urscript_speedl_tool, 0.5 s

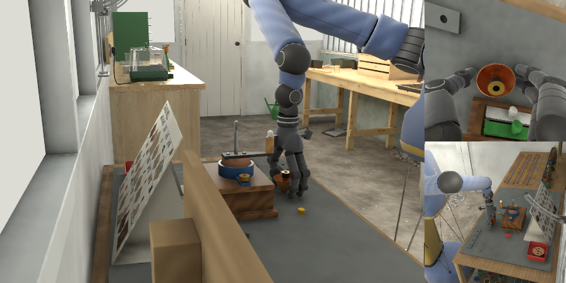R 210 453 1158, 0 100 0, 39 0 -92, 81, tips 0 -52 176, 15 51 177, -15 51 177. Base. Camera 487, 0 27 96, 100 1 0

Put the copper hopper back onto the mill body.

speedl(in_tool([0.000, 0.000, 0.006, 0.00, 0.00, 0.00]), a=5)
rq_move(166)
set_thumb([0.000, 0.011, -0.018])
set_index([0.000, -0.014, -0.020])
set_middle([0.000, -0.015, -0.020])
set_base([0.000, 0.000, 0.000])
